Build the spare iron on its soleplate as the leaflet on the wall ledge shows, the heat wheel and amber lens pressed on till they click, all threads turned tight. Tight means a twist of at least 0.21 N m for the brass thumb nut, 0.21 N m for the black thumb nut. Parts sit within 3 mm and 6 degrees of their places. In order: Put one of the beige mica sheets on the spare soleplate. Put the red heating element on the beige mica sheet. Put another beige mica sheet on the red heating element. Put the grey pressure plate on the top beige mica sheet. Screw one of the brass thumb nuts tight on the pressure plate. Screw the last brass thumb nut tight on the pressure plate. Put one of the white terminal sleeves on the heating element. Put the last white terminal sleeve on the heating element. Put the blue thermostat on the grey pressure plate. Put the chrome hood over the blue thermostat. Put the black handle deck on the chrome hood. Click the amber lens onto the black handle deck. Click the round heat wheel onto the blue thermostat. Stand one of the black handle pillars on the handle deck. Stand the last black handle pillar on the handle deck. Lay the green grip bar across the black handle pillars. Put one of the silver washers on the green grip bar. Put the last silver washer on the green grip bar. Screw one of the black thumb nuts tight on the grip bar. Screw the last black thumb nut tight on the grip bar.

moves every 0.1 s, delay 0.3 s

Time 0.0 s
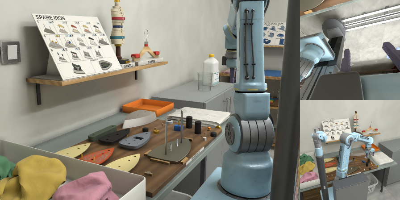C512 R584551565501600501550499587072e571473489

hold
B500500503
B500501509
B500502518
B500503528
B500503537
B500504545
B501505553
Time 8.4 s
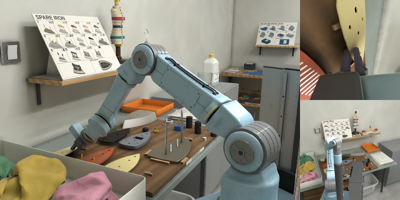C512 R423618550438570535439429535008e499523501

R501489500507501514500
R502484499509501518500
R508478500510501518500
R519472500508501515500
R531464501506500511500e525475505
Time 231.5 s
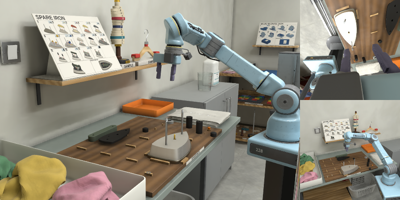C512 R519546551490599497418493557050e571516616

R501483488494511508500e504494500
R501482487493511509500e505494500
R502480485492511510500e506494500
R502479484491511510500e506493500
R503478484489511511500e506493500
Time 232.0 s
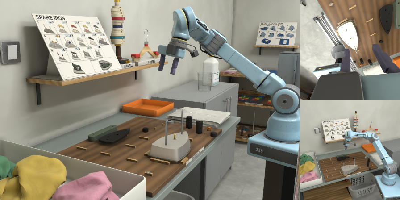C512 R519538545474596492431487572050e573513616

R502477485488512511500e506494501
R500479488489511511500e504496502
R496486493490510511500e502499504
R491494500492509511500e501503507
R486501507495509510500e499507509
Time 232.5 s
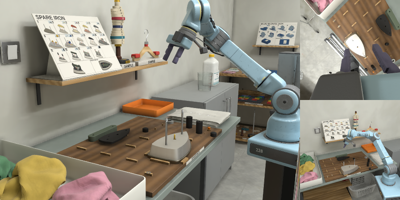C512 R520527537453586483451490587050e576509615

R483506511497508510500e497509510
R483508512497507510500e497510512
R483507513496507510500e498511512
R484506512496506511500e498511512
R485506512496506512500e498512513
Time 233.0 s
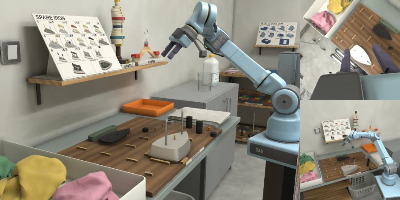C512 R514524538433573483468493595050e576511619

R487505511495505512500
R489504510495504512500
R490503509494503512500
R492502508494502513500e500513513
R494502508493501513500e501512514
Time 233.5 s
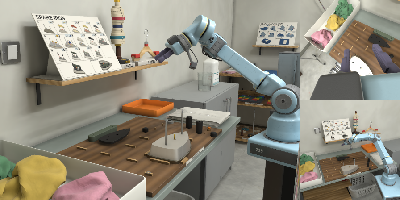C512 R506527544418555486481496598050e575518626

R497501506493500513500e501513514
R498500504492499512500e500514513
R501498498491495512500e501515513
R504496489493489510500e502512512
R505495485497486508500e503508510
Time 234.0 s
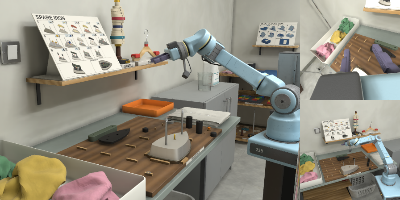C512 R502528549407532484484503599050e575525634

R503493486501485507500e504504509
R502492489505485508500e505502509
R502490492506485509500e506502509
R503489491506485510500e506502508
R504488490505485511500e505501506
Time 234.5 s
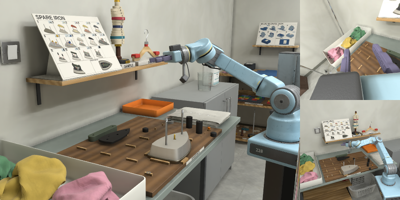C512 R504526544407515466466508594050e577530639

R505487488503485511500e504499504
R506486485502485510500e502497501
R507486484501485509500e501496498
R509487484501485509500e501495498
R510490486502485509500e501496498
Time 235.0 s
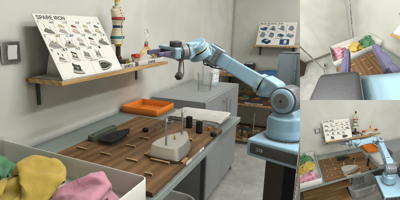C512 R506520538420503440440488579050e579530643

R511492486503485509500e501496498
R513494486503485508500
R514496486504485507500
R514499486505485505500
R515503484505484502500
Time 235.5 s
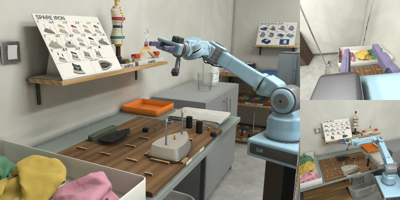C512 R510514530441494420423473558050e580527641

R516508483506484499500e497492490
R515513485509485497500e496494489
R514516487511486496500e497492489
R513519490512488495500e498491489
R512521493514489495500e498491489
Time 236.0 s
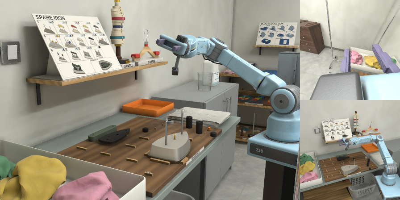C512 R518514522464498407413464534050e579523637

R510523496515490494500e498492489
R508523500516492494500e498492489
R506525503518494494500e499492489
R504525505518496493500e499492489
R502524508518498493500e499492489
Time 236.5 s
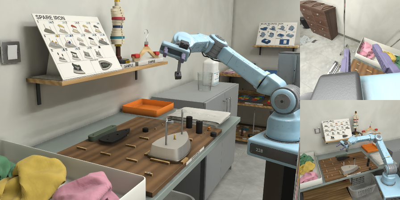C512 R525524516488522403405468505050e578519631

R501522511519499493500e499493489
R499521513519501494500e499493490
R498520514519502494500e500493490
R497518516519503494500e500493490
R496516518518505494500e501493491
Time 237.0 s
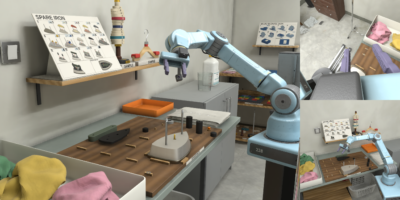C512 R527539520501556417402485488050e577515626

R496513519517506495500e501493491
R496511518517507496500e500494491
R495510518517508496500e500495491
R495508519515508496500e500495492
R495506519514508497500e500495492
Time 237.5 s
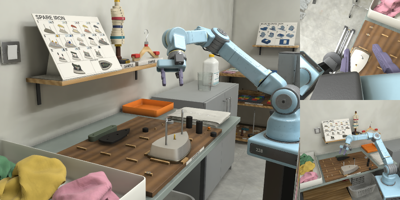C512 R525548529504580440400499493050e577511621

R495504518514509497500e500495492
R495503517513509498500e500495492
R495502516512509498500e501495493
R496501516512509499500e500496494
R497500514511509499500e500497494
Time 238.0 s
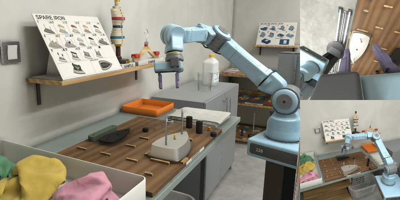C512 R523552539502593464401507511050e577509617

R497499513509509499500e501497495
R497499512508508499500e501497495
R497498511507507500500e500497496
R498498509507507500500e500498496
R498498508506506500500e500498496
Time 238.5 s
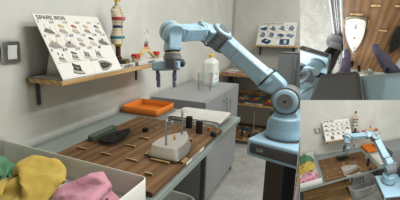C512 R521552548500599484405505530050e577507614

R498498507505505500500e501498497
R499498506504504500500e501498497
R499499505503503500500e500499498
R499499503503503500500e500499499
R500500503
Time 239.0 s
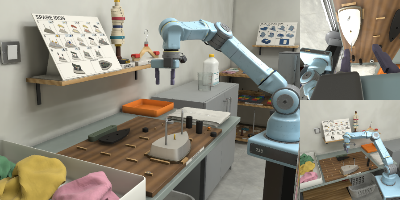C512 R519551552500600495409502541050e578506612

R500500501501501500500
R500500501
hold
hold
R501482500502500504500
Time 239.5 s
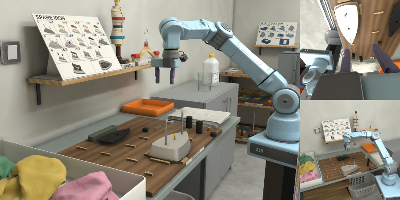C512 R519550555499600500411500546050e578505611

R501462499504500508500
R504448499506500512500e524473484
R504444501507500514500e529472484
R509445509509500518500e539469491
R516453516511500521500e547469501
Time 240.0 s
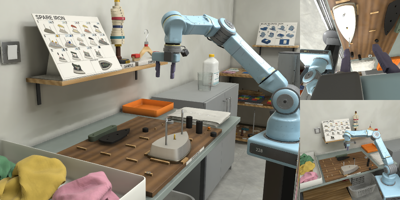C512 R519545555495600502411495546050e582500608

R518466523511501522500e550474510
R519476525511501521500e544483519
R521483527511500521500e535494529
R522487528511500521500e527502537
R523490529511500522500e526504536
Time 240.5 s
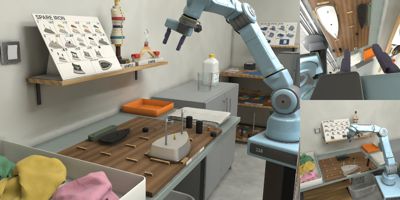C512 R526516561460589520421455542050e604484606

R524492528511500522500e532503531
R523496521512500523500e532500521
R521500511512501523500e527497509
R513509492510501520500
R502520469508501516500
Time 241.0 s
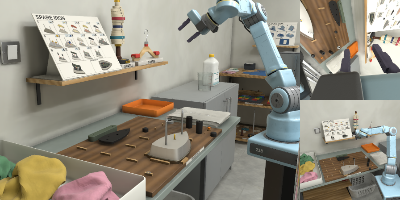C512 R538509575429560537447420528050e622484624

R494524459506500510500
R492521464503500504500
R493519472501500501500e493490456
R493518473500500501500e501490452
R495516477500500501500e506491455
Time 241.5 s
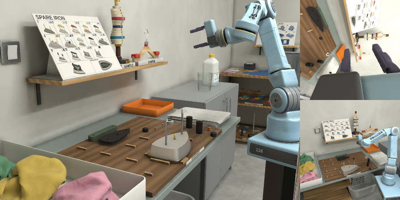C512 R543515567414526545477403512050e626478612

R497515484500500501500e501496468
R497515488
R497515488501500501500
R497515487
R497515487501500501500
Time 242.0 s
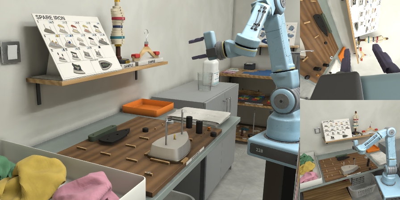C512 R540524554414523545480403511050e625473589

R498522488501500502500
R500532487502500503500
R501539487502500503500
R503547490502500504500e456523476
R505553495503500505500e454528470
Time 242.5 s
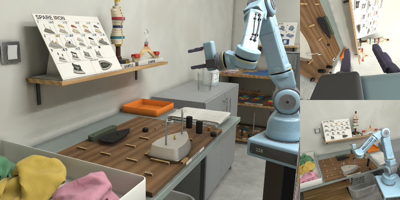C512 R538534547413519546483402510050e612477584

R505550497503500505500e465526464
R505540497502500504500e480520463
R504523499501500502500e491511475
R501508500
hold
